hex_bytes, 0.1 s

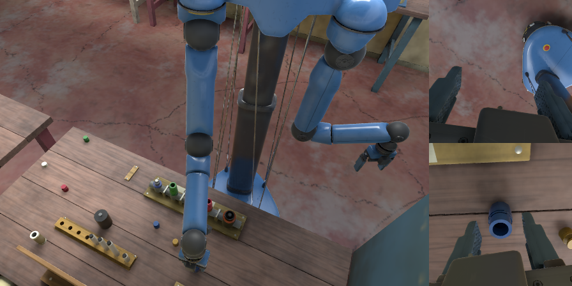R -36 1081 296, -1 100 0, -95 -1 30, 53. L 675 993 666, 0 100 0, -100 0 -8, 94. Base. Camera 1135, 3 79 62, 100 -3 0

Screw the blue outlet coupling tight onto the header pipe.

7FB7FD86E80B8037FF7B4800800800800800800000800800800
